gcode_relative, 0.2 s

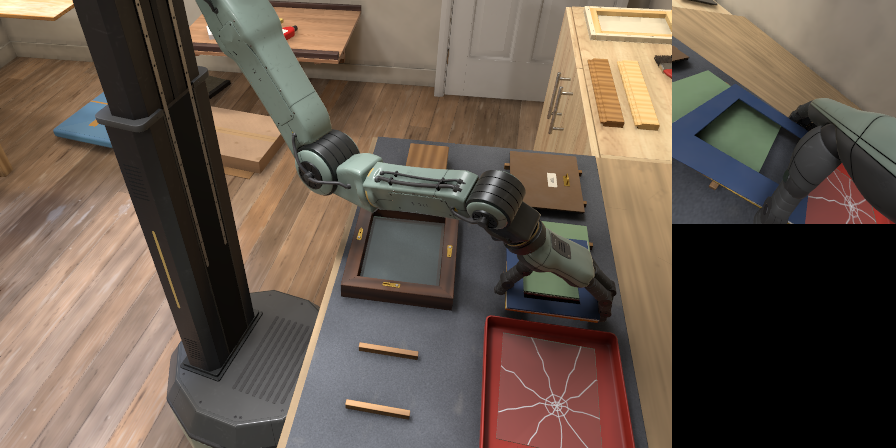R 754 -122 49, 1 5 -100, 98 20 2, 115, tips 19 -29 140, 28 135 143, 6 131 146, -16 133 142. Base. Camera 691 -870 831, -31 68 -67, 92 38 -4

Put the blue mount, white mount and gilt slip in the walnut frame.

G91 G1 X-33.9 Y-3.5 Z8.9 A-0.6 B0.1 C0.0 S115.2
M100 (thumb) 0.2 -1.9 0.0
M100 (ring) 0.6 -0.9 0.8
